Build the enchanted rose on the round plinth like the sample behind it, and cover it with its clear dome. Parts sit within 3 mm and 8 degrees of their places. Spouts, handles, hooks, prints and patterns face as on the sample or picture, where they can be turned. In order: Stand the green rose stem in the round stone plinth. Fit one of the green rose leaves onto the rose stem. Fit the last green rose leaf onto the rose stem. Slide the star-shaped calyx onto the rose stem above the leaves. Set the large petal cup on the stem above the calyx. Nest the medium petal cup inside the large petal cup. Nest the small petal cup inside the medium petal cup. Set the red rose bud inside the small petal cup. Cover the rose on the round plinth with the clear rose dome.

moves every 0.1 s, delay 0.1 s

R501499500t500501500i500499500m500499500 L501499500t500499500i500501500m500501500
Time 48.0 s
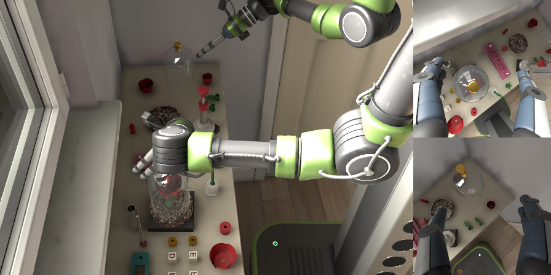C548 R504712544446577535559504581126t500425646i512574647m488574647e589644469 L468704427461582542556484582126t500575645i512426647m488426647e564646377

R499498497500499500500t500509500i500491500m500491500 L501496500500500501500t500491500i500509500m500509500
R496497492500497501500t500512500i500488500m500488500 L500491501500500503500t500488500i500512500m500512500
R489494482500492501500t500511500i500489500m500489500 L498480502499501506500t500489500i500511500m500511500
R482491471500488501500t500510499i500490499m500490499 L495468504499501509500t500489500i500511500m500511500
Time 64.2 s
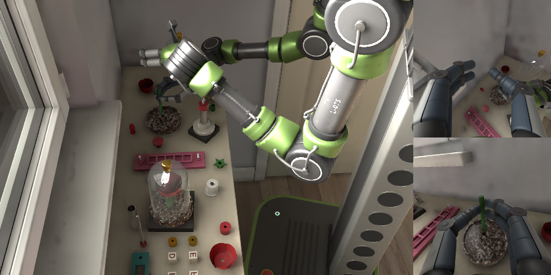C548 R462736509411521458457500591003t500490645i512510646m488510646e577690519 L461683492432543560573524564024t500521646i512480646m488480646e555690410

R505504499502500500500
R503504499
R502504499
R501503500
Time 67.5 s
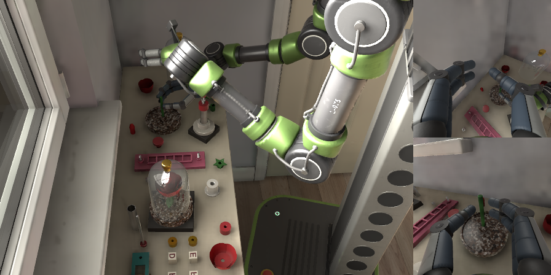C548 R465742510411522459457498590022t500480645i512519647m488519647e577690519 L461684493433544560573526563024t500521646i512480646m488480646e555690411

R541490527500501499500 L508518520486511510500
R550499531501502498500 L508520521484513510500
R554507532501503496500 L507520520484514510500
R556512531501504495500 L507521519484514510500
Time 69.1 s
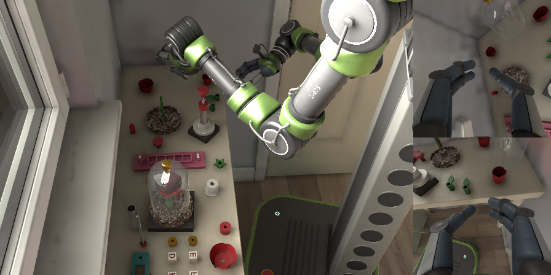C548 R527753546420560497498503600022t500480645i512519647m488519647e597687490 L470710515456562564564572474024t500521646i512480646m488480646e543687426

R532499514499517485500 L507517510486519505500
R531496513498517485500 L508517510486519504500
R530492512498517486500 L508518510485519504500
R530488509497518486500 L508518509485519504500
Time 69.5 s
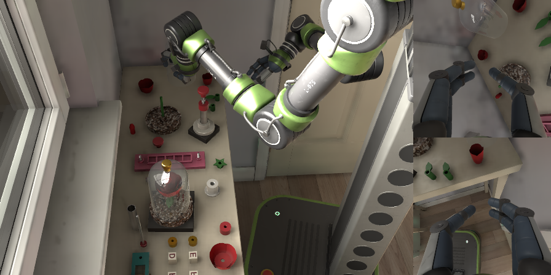C548 R538753551433574510519503598022t500480645i512519647m488519647e595685483 L472717519466571562551570449024t500521646i512480646m488480646e539685431

R528483506497518486500 L509518509486519504500
R525479502497518486500 L509518508486519503500
R520476498497516488500 L510518508486519503500
R515476495497514490500 L510518508485519502500
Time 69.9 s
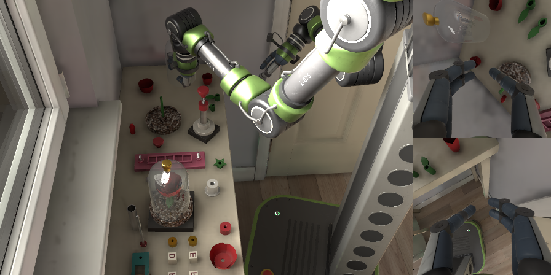C548 R548749554450584520539502592022t500480645i512519647m488519647e593682476 L475723522476579556534561428024t500521646i512480646m488480646e537682437

R509480494498510493500 L512519507485519502500
R505486496498507495500 L512519507485518502500
R503492497 L514520506485518501500
L514519506485518501500
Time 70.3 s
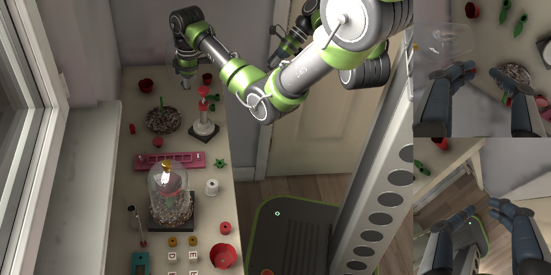C548 R552742553461589523552500586022t500480645i512519647m488519647e595680471 L479730524485588546514548413024t500521646i512480646m488480646e535679444

L517520505485519500500
L518520503485519500500
L521520501485519500500
L523519499484518500500
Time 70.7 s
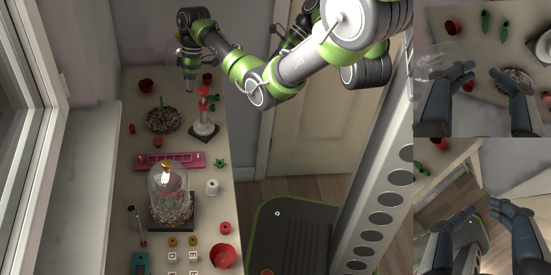C548 R552741553463590523553500585022t500480645i512519647m488519647e595680470 L484737526493595532494531405024t500521646i512480646m488480646e534675451

L526518497484518500500
L529516495484517500500
L531514492485516500500
L530512491487514500500
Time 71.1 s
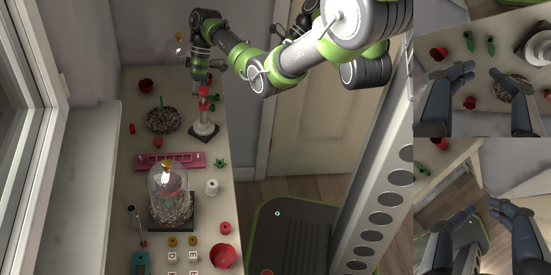C548 R552741553462590523553500585022t500480645i512519647m488519647e595680470 L493744525498599514473513405024t500521646i512480646m488480646e536671458

L523509492490511499500
L516507493493507499500
hold
hold
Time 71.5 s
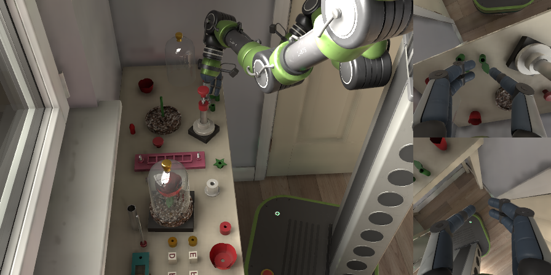C548 R552741553462590523553500585022t500480645i512519647m488519647e595680470 L501748522500600501460501408024t500521646i512480646m488480646e540671460

hold
L501499499
hold
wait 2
L501503499
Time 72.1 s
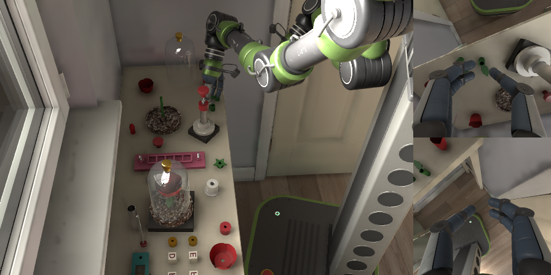C548 R552741553462590523553500585022t500480645i512519647m488519647e595680470 L502748522500600500459500409024t500521646i512480646m488480646e540671461

L501508499
L501513499
L500516499
L500518499501499501500
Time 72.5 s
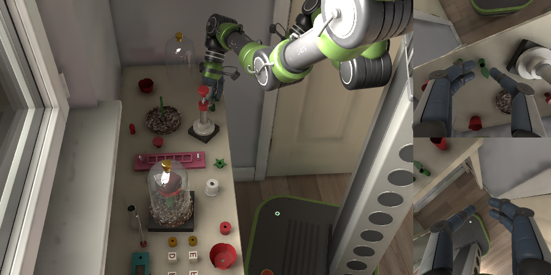C548 R552741553462590523553500585022t500480645i512519647m488519647e595680470 L502751522500600500459500409024t500521646i512480646m488480646e540670461

L500518499
L501515498
L501512498
hold
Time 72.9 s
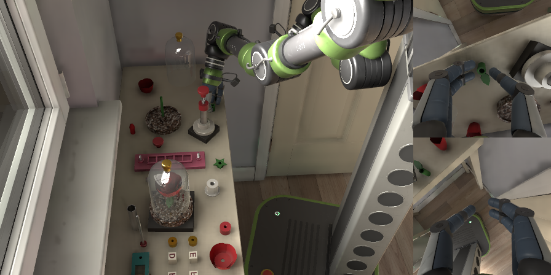C548 R552741553462590523553500585022t500480645i512519647m488519647e595680470 L502757522499600500460500408024t500521646i512480646m488480646e539668464

hold
hold
Lt500495500i500504500m500504500
Lt500494500i500505500m500505500
Lt500494499
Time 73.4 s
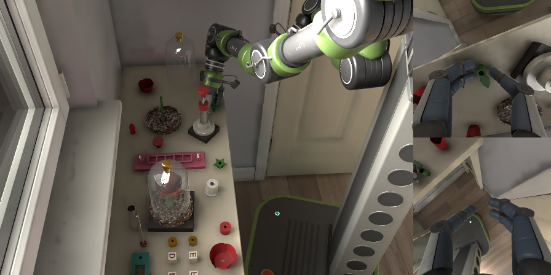C548 R552741553462590523553500585022t500480645i512519647m488519647e595680470 L502759522499600500460500408023t500520646i512480646m488480646e539667464

Lt500494500i500505500m500505500
Lt500494500i500505500m500505500
Lt500495500i500505500m500505500
Lt500499500i500505500m500505500
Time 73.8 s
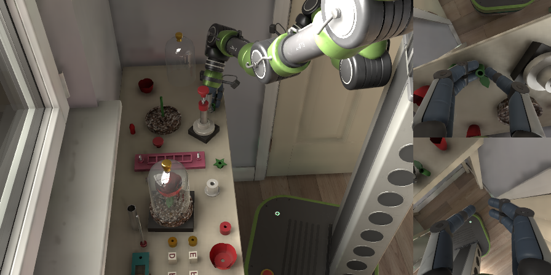C548 R552741553462590523553500585022t500480645i512519647m488519647e595680470 L502759522499600500460500408009t500513646i512486647m488486647e539667464

L501500499t500497498i500502499m500502499
Lt500493497i500503498m500504498
Lt500489495i500505497m500505497
L500498500t500491496
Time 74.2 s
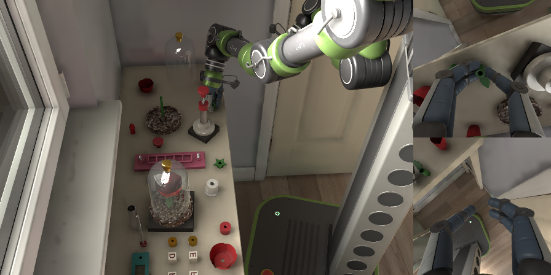C548 R552741553462590523553500585022t500480645i512519647m488519647e595680470 L502759521499600500460500408006t500511645i512488646m488488647e539667464

L500493500500501500500i500506498m500506498
L500487499500502500500m500507498
L499476499500507500500
L497468498500512500500
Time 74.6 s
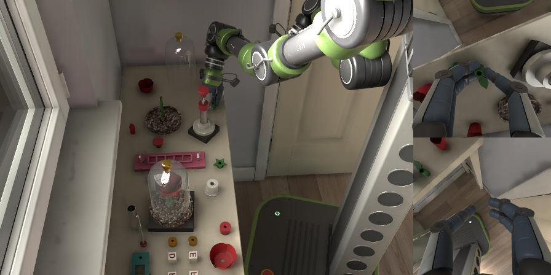C548 R552741553462590523553500585022t500480645i512519647m488519647e595680470 L502756522499600500459500409005t500510645i512488646m488487647e539668464

L493464498500517500500
L490465498500521500500
L486468498500523500500
L484473497500524500500
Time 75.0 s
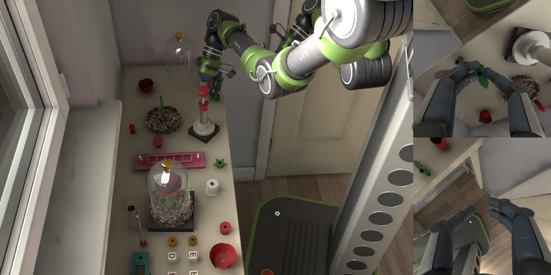C548 R552741553462590523553500585022t500480645i512519647m488519647e595680470 L499745522500600501441500419005t500510645i512488646m488487647e541673457

L483478496500523500500
L482481495500523501500
L482484495500523501500
L482486495500524501500
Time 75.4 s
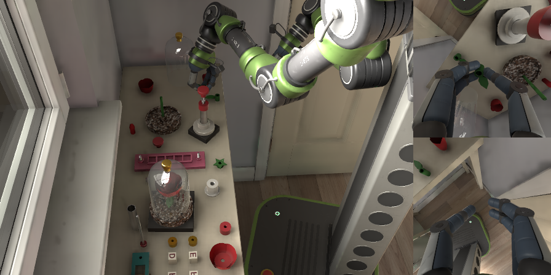C548 R552741553462590523553500585022t500480645i512519647m488519647e595680470 L493737521500600501422500438005t500510645i512488646m488487647e542676453

L482488495500524500500t500494498i500507498m500508497
L482490494500524500500
L481491493500523500500
L482492493500524501500
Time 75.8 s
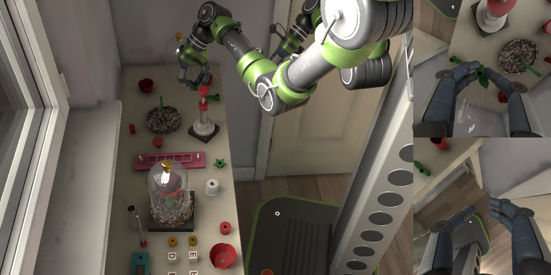C548 R552741553462590523553500585022t500480645i512519647m488519647e595680470 L487733519500600500407501462005t500510645i512488646m488488647e541678449

L483493493500524501500
L483493493500524501500
L483493492501523500500
L482494492501523500500
